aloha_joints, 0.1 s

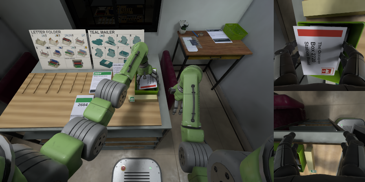R joints 5 -31 82 65 59 -146 -127, 461 -227 108, 9 0 -100, -100 -2 -9, 126, tips 19 -74 147, 18 74 146, -18 74 147, -18 -74 146. L joints -21 45 32 16 50 -110 -35, 629 -78 90, -5 -25 -97, 3 97 -25, 115, tips 18 66 147, 18 -65 147, -18 -64 147, -18 66 147. Torso joints 738. Base. Head 0 55. Camera 106 -1 724, 57 0 -82, 0 -100 0
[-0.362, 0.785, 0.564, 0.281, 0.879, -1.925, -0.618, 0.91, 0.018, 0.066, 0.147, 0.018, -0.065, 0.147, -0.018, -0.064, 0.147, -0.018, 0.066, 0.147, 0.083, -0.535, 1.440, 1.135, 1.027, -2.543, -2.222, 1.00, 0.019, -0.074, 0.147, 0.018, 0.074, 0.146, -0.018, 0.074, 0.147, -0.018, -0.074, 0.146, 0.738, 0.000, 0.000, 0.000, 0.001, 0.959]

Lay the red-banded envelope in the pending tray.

[-0.362, 0.788, 0.524, 0.291, 0.859, -1.885, -0.645, 0.79, 0.018, 0.053, 0.149, 0.018, -0.040, 0.150, -0.018, -0.041, 0.150, -0.018, 0.038, 0.150, 0.083, -0.536, 1.440, 1.135, 1.027, -2.543, -2.222, 1.00, 0.019, -0.074, 0.146, 0.018, 0.074, 0.146, -0.018, 0.074, 0.146, -0.018, -0.074, 0.146, 0.738, 0.000, 0.000, 0.000, 0.000, 0.959]
